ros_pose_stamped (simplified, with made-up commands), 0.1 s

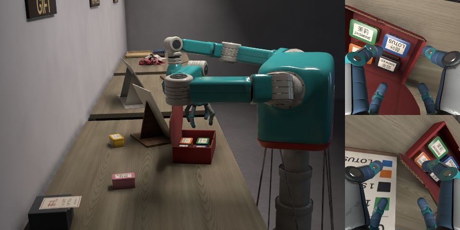R 544 -170 238, -8 6 -99, -17 98 8, 81, tips 0 -48 123, 47 0 123, 0 47 123, -47 0 123. L 376 37 171, 0 -11 -99, -97 24 -2, 82, tips 0 48 123, 48 0 123, 0 -48 123, -48 0 123. Base. Camera -129 1720 665, 33 -91 -26, -94 -34 -3
right_pose: {position: {x: 0.5440, y: -0.1701, z: 0.2379}, orientation: {x: 0.085, y: -0.995, z: -0.035, w: 0.037}}
right_gripper: {position: 0.0811}
right_thumb: {thumb_x: 0.0000, thumb_y: -0.0476, thumb_z: 0.1231}
right_index: {index_x: 0.0472, index_y: 0.0000, index_z: 0.1233}
right_middle: {middle_x: 0.0000, middle_y: 0.0468, middle_z: 0.1232}
right_ring: {ring_x: -0.0469, ring_y: 0.0000, ring_z: 0.1232}
left_pose: {position: {x: 0.3758, y: 0.0369, z: 0.1710}, orientation: {x: 0.616, y: -0.786, z: 0.041, w: 0.034}}
left_gripper: {position: 0.0821}
left_thumb: {thumb_x: 0.0000, thumb_y: 0.0477, thumb_z: 0.1229}
left_index: {index_x: 0.0475, index_y: 0.0000, index_z: 0.1233}
left_middle: {middle_x: 0.0000, middle_y: -0.0478, middle_z: 0.1233}
left_ring: {ring_x: -0.0478, ring_y: 0.0000, ring_z: 0.1229}
base: {forward: 0.0000, left: 0.0000, turn_left: 0.000}

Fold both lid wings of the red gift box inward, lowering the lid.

right_pose: {position: {x: 0.5442, y: -0.1702, z: 0.2378}, orientation: {x: 0.085, y: -0.995, z: -0.035, w: 0.037}}
right_gripper: {position: 0.0812}
right_thumb: {thumb_x: 0.0000, thumb_y: -0.0481, thumb_z: 0.1231}
right_index: {index_x: 0.0468, index_y: 0.0000, index_z: 0.1235}
right_middle: {middle_x: 0.0000, middle_y: 0.0472, middle_z: 0.1232}
right_ring: {ring_x: -0.0473, ring_y: 0.0000, ring_z: 0.1232}
left_pose: {position: {x: 0.3822, y: 0.0771, z: 0.1981}, orientation: {x: 0.655, y: -0.753, z: 0.031, w: 0.041}}
left_gripper: {position: 0.0822}
left_thumb: {thumb_x: 0.0000, thumb_y: 0.0480, thumb_z: 0.1229}
left_index: {index_x: 0.0476, index_y: 0.0000, index_z: 0.1232}
left_middle: {middle_x: 0.0000, middle_y: -0.0482, middle_z: 0.1233}
left_ring: {ring_x: -0.0475, ring_y: 0.0000, ring_z: 0.1229}
